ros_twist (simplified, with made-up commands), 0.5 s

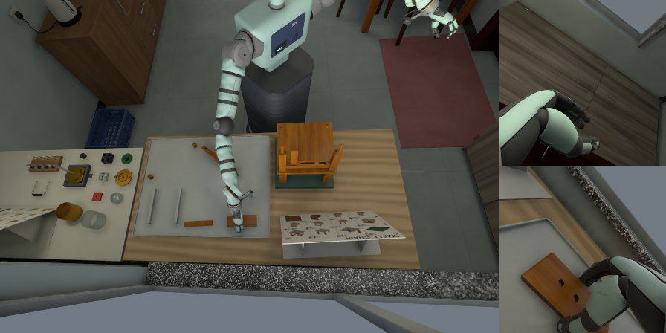R 507 -649 796, 0 0 -100, 79 -61 0, 58, tips 12 3 104, 18 71 105, 4 76 105. L 523 442 1164, 38 24 -89, -89 -16 -42, 23, tips 12 -22 105, 18 -57 105, 3 -57 105. Base. Camera 787 -633 2007, -36 14 -92, 61 78 -12

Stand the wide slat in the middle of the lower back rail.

right_twist: {linear: {x: 0.000, y: 0.000, z: 0.000}, angular: {x: 0.00, y: 0.00, z: 0.00}}
right_gripper: {position: 0.053}
right_thumb: {thumb_x: 0.000, thumb_y: -0.001, thumb_z: -0.001}
right_index: {index_x: 0.000, index_y: 0.003, index_z: 0.002}
right_middle: {middle_x: 0.000, middle_y: -0.012, middle_z: 0.000}
left_twist: {linear: {x: 0.000, y: 0.000, z: 0.000}, angular: {x: 0.00, y: 0.00, z: 0.00}}
left_gripper: {position: 0.023}
left_thumb: {thumb_x: 0.000, thumb_y: 0.000, thumb_z: 0.000}
left_index: {index_x: 0.000, index_y: 0.000, index_z: 0.000}
left_middle: {middle_x: 0.000, middle_y: 0.000, middle_z: 0.000}
cmd_vel: {linear: {x: 0.000, y: 0.000}, angular: {z: 0.000}}
